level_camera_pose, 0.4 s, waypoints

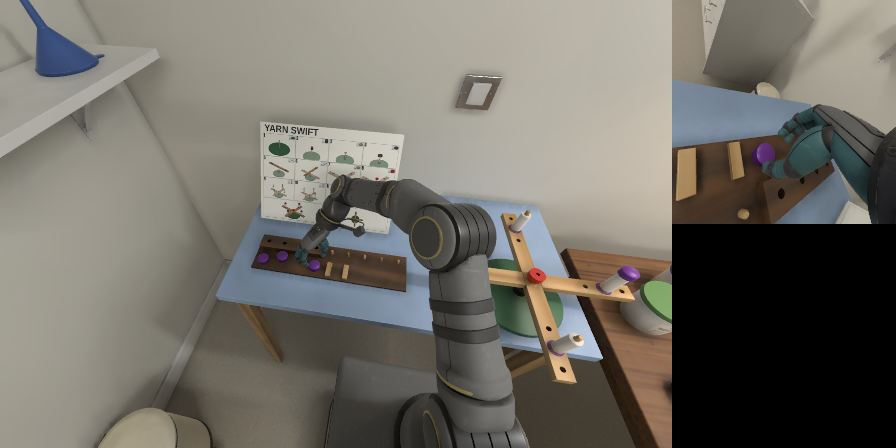R -59 626 408, 0 100 0, -86 0 -50, 40, tips 12 13 105, 18 65 105, 3 65 105. Base. Camera 682, 0 76 65, 100 0 0
R485656352500600500414500450040t500500500i500500500m500500500 B500500500

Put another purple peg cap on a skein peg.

R486664352500600500413500451039
